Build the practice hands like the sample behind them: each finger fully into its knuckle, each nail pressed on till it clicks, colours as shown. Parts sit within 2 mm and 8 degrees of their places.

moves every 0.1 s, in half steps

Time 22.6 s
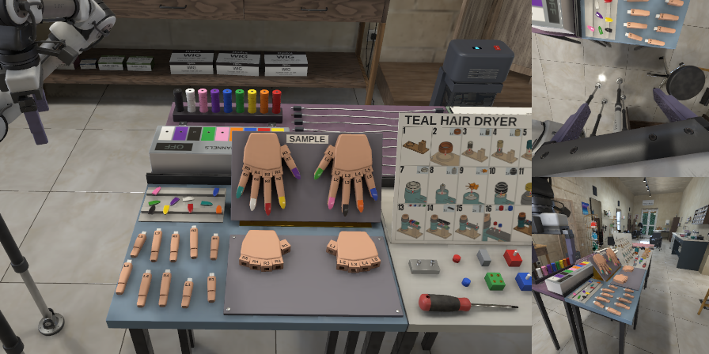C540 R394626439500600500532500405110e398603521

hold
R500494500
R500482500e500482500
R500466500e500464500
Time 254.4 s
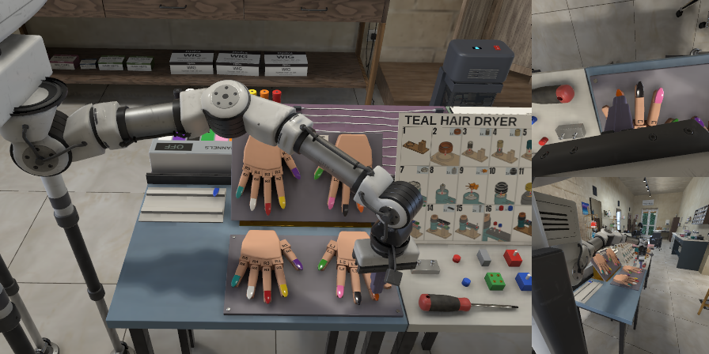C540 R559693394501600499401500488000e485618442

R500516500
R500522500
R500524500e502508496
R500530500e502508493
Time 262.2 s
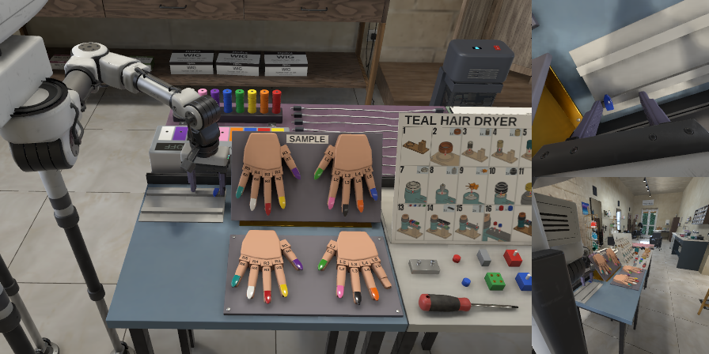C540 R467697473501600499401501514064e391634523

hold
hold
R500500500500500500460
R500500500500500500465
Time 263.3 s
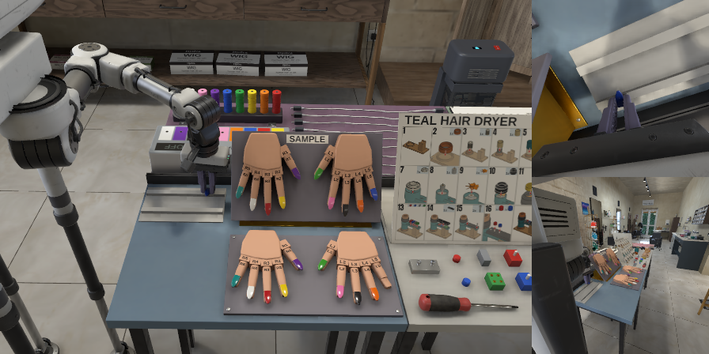C540 R467697473501600499401501514012e391634523

R500470500
R502442499
R502418496500498500500
R502398493500496500500e507446499
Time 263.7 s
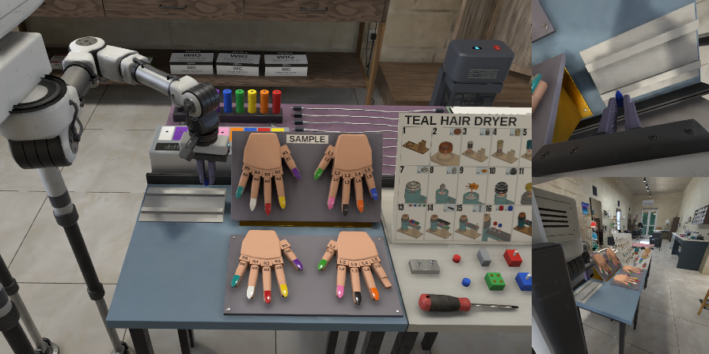C540 R467687473501600499401501513012e392630523

R506390488498494501500e518438496
R512388480498494501500e529438495
R518394471500492500500e539438492
R525412458500492500500e555444490
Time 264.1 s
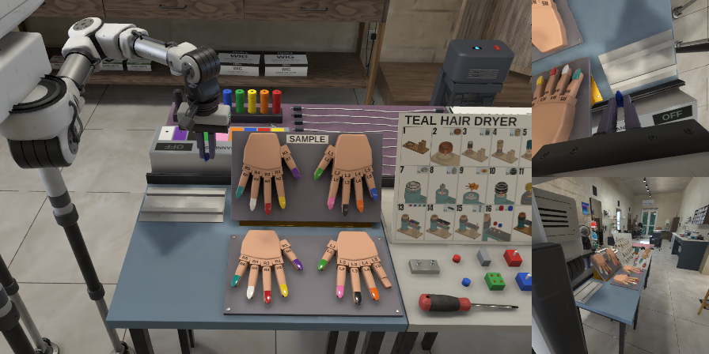C540 R469664469501600499400501509013e397617522

R531434443500492500500e569450487
R540464428500492500500e586456481
R549486416500492500500e599460474
R561498409500492500500e611466467
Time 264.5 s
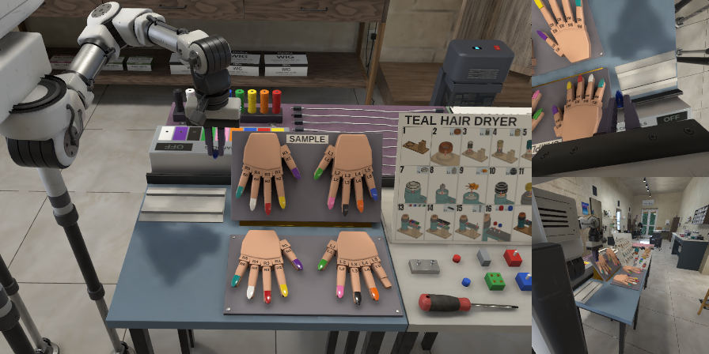C540 R477655455500600499400500503013e413607518

R570500410500490500500e616472457
R579500416500490500500e613476450
R585500424499490498500e604480444
R593500430499490498500e598488441
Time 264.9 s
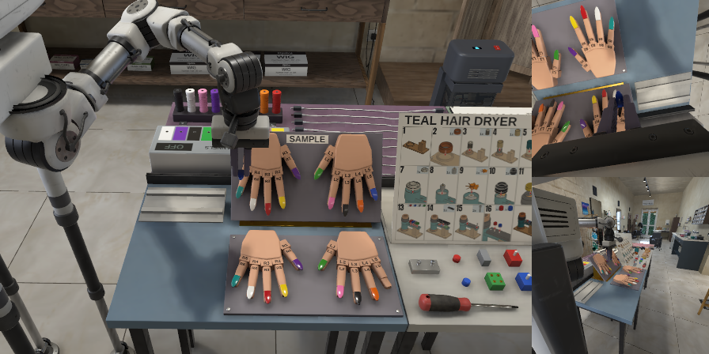C540 R492655437500600499400500496013e437602508

R598500437499490498500e593494437
R601502441499492498500e588500434
R603500447500492497500e581502432
R604500452500490497500e576504428
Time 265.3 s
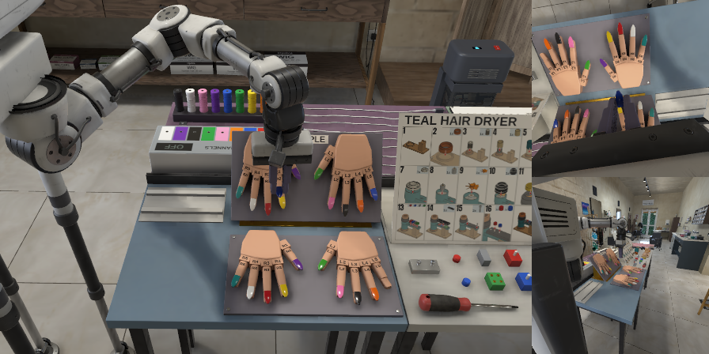C540 R512655425500600499400500490013e455601494

R606500453500490497500e571506425
R607502455499490498500e568510419
R608500456500492500500e565514414
R608500456500492500500e561516406
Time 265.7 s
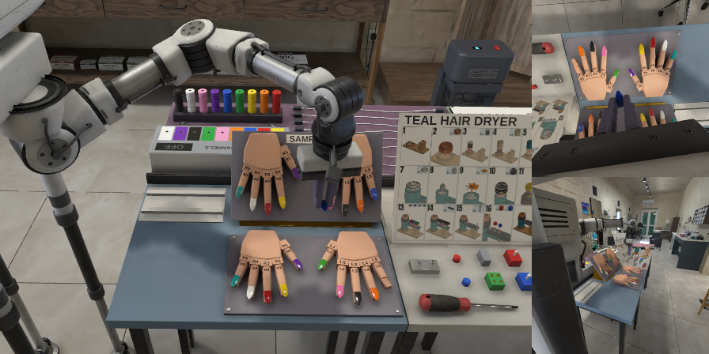C540 R534655415499600499401499483013e469603478

R608502456500490497500e557518400
R602504458500490497500e550518395
R594510462500492497500
R582532469500492497500
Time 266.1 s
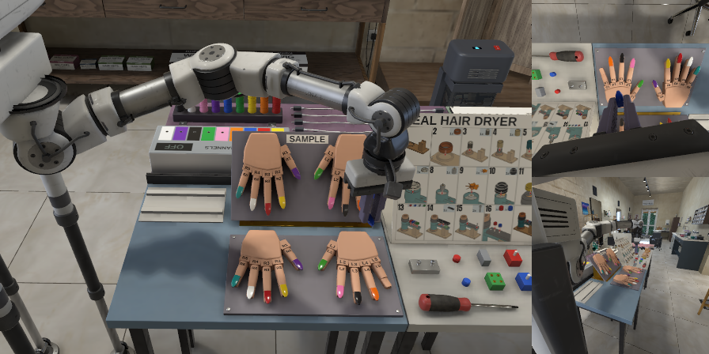C540 R554656406500600499403499477013e480607456

R567560476500492497500
R550588483500492500500
R535604490500494500500e515556461
R523614494500494500500e508558478
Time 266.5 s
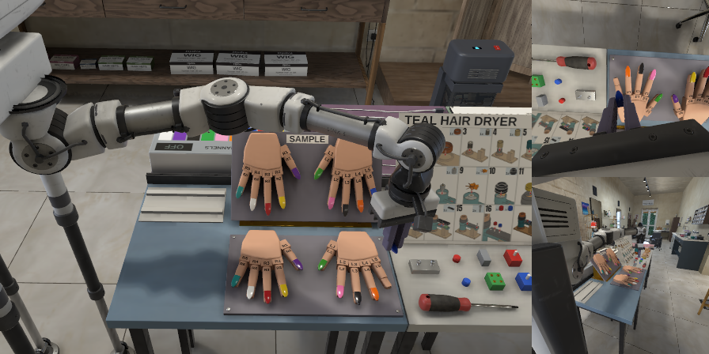C540 R565671401500600499404499472013e485617442

R514610499e505556491
R507596499e502546496
R503572500502498499500
R500544500
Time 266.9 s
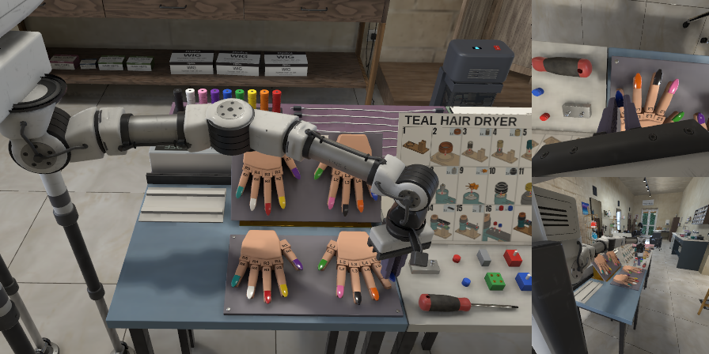C540 R567691401500600499405500470013e486627440

R500524500
R501510502
hold
hold
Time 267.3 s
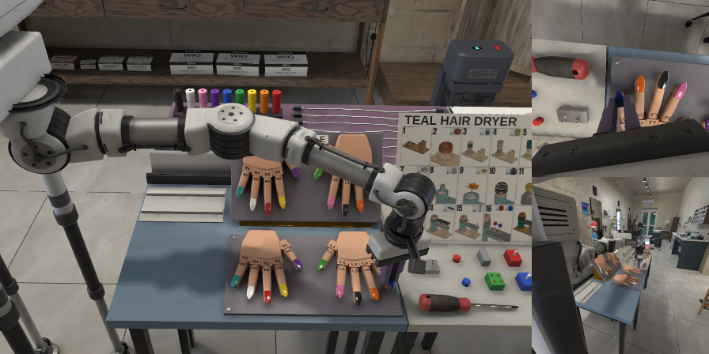C540 R567694401500600500405500469012e486629440

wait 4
R498504501498498501500
R500508503
R500510503
R500508500
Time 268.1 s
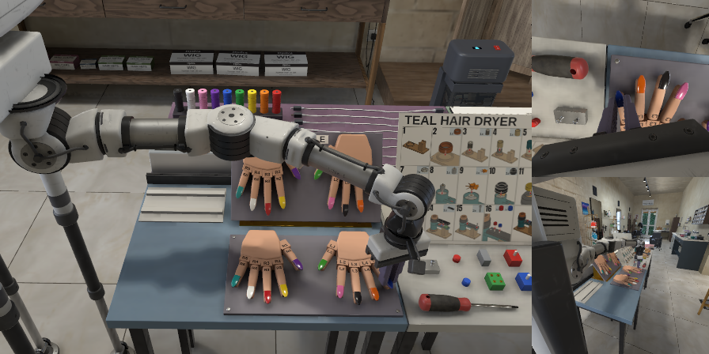C540 R567696401500600499405499468012e486629440

R500512500
R500518500
R500522500
R500528500
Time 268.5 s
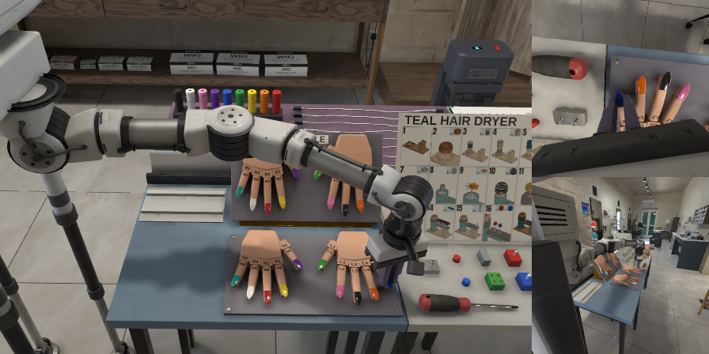C540 R567696401500600499405500468012e486630440

R500532500
R500534500
hold
hold
R498522501
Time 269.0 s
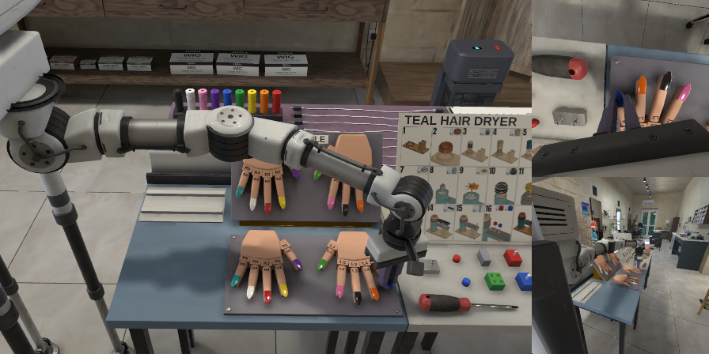C540 R567696402501600499405500468012e486631440

R498514501
R498506501501498502500
R500500503501498502510
R500500503500500500507
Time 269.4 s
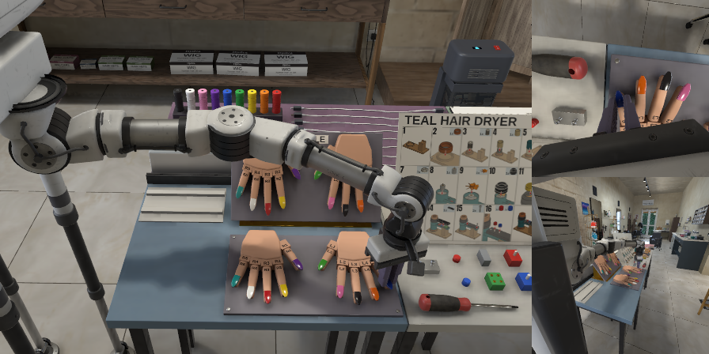C540 R567696402500600499405500468012e486630440

R498500501500500500500
hold
hold
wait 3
R500486500
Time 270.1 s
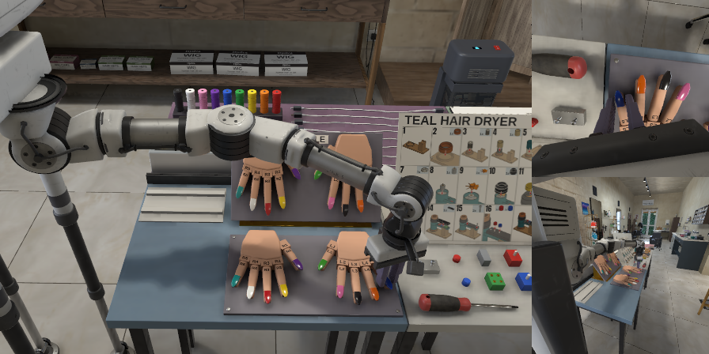C540 R567696402500600499405500468019e486630441

R500470500500500500540
R494444502e497462512
R482428506
R453426514
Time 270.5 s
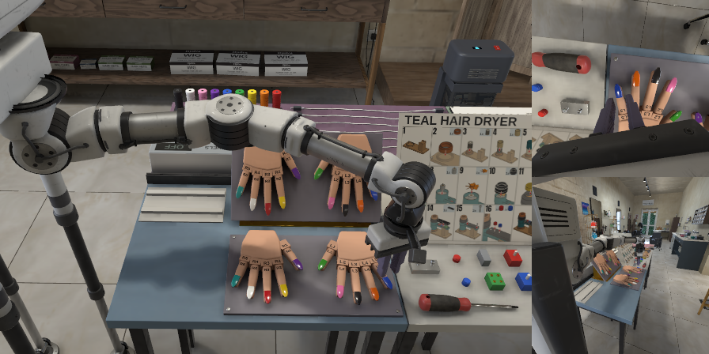C540 R566686402500600499405500468026e485624444

R423440522
R401462529e463458618
R391478532e456466613
R386488533e452472604
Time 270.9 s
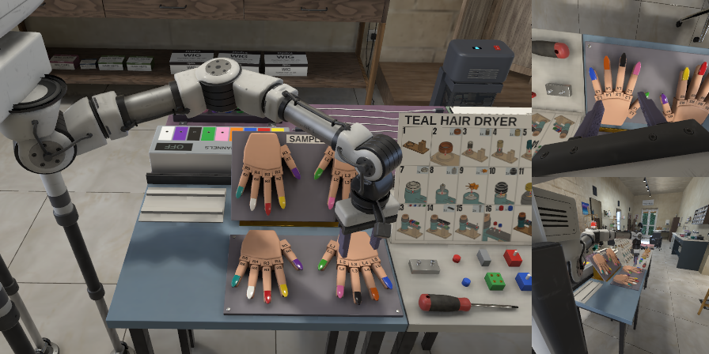C540 R548677407501600499405501468059e478615466

R386490533e449476593
R385490531e447476582
R385490531e442476578
R385492531e441480571
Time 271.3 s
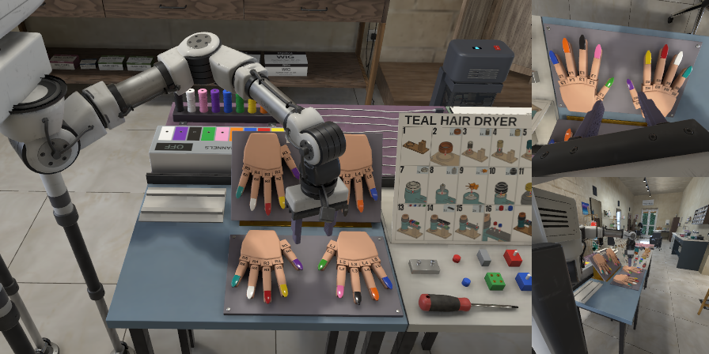C540 R524675414501600499405501468059e467610484

R388492532e439480565
R388490532e435482563
R387490530e433482557
R385490531e431484554
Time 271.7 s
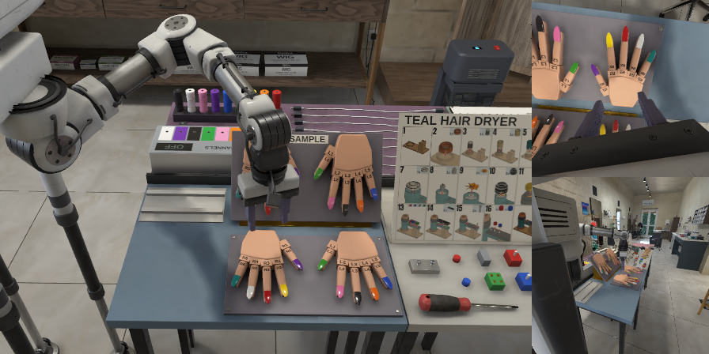C540 R501673421501600499405501468059e454606497

R389492531e430486550
R408492526e438490541
R429494520500500503500e452496530
R456496512e471498518
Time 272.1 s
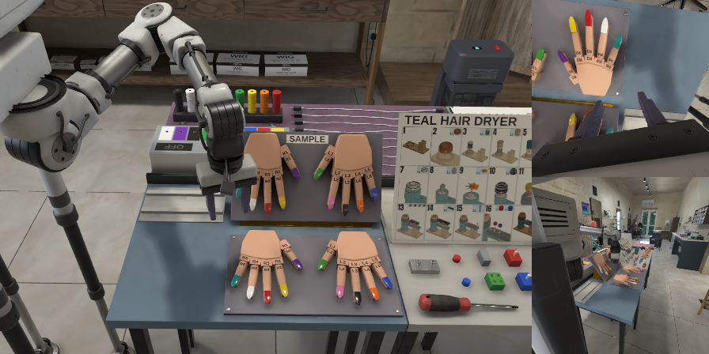C540 R482671426501600499405500468059e441603506

R475498507
hold
hold
R500500500
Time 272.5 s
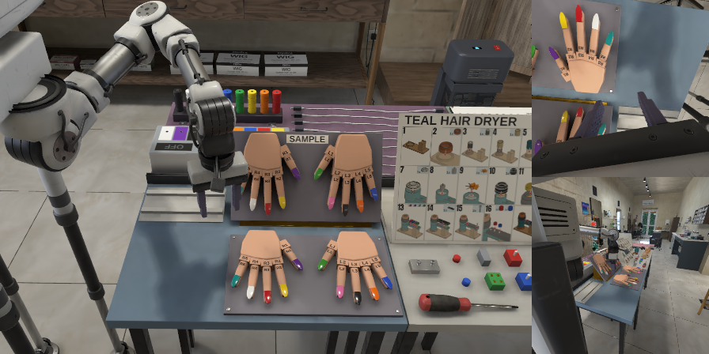C540 R479671427500600499405500468059e439603507

hold
hold
hold
hold
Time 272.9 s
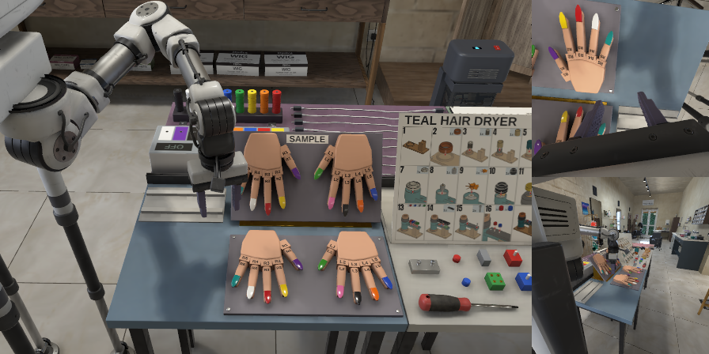C540 R479671427500600499405500468059e439603507

hold
hold
hold
hold
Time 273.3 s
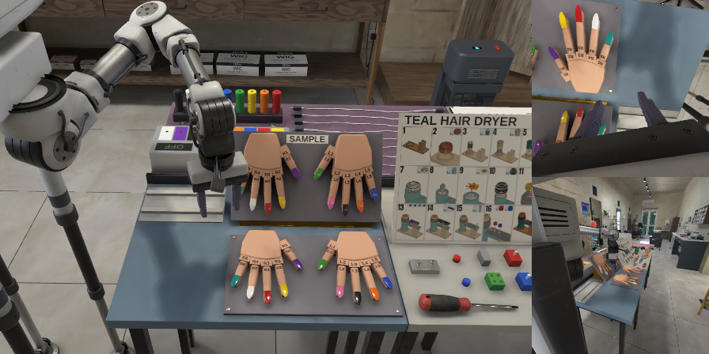C540 R479671427500600499405500468059e439603507

done
